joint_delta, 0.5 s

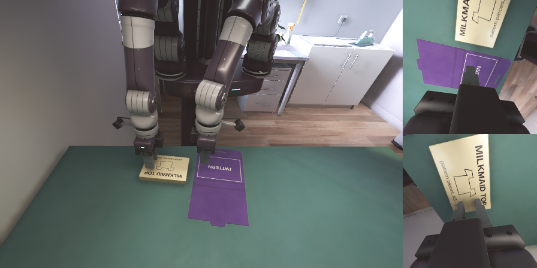R joints 16 29 24 111 0 16 -91, 382 -283 43, 0 0 -100, 96 -26 0, 28. L joints -40 45 16 76 -1 43 -65, 431 -116 77, 1 0 -100, -97 26 0, 0. Torso joints 669. Base. Camera 814 -234 516, -74 19 -64, 20 98 6

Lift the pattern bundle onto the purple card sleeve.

R590502497491501511409472 L468557498455501488533501 B500500500
